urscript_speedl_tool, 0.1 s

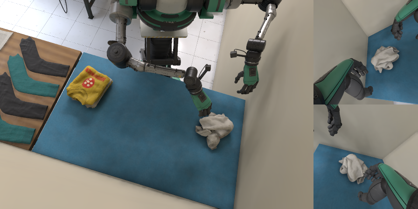R 299 855 321, 7 100 3, 68 -3 -73, 46, tips 15 16 124, 21 77 125, 4 78 125, -13 77 122, -28 79 109. L 499 823 424, 0 100 0, -17 0 99, 40, tips 15 -19 124, 21 -74 125, 4 -74 125, -12 -75 122, -28 -77 109. Base. Camera 1031, 8 93 35, 100 -9 0

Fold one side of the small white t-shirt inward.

speedl(in_tool([-0.021, 0.060, 0.049, 0.03, 0.00, 0.53]), a=5) # right
rq_move(133) # right
set_thumb([0.000, 0.000, 0.000]) # right
set_index([0.000, 0.000, 0.000]) # right
set_middle([0.000, 0.000, 0.000]) # right
set_ring([0.000, 0.000, 0.000]) # right
set_little([0.000, 0.000, 0.000]) # right
speedl(in_tool([-0.012, -0.010, 0.006, 0.00, 0.00, -0.08]), a=5) # left
rq_move(148) # left
set_thumb([0.000, 0.000, 0.000]) # left
set_index([0.000, 0.000, 0.000]) # left
set_middle([0.000, 0.000, 0.000]) # left
set_ring([0.000, 0.000, 0.000]) # left
set_little([0.000, 0.000, 0.000]) # left
set_base([0.000, 0.000, 0.00])
